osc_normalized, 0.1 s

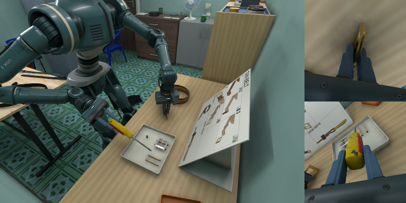R 339 -320 105, 94 -12 -33, -24 -90 -37, 28. L 489 -82 22, -1 1 -100, -87 -49 0, 8. Base. Camera 650 -655 568, -30 72 -63, 92 38 -1

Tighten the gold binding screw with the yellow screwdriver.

[0.000, 0.000, 0.000, 0.000, 0.000, 0.000, 1.00, 0.000, 0.000, 0.000, 0.000, 0.000, 0.000, 1.00, 0.000, 0.000, 0.000]
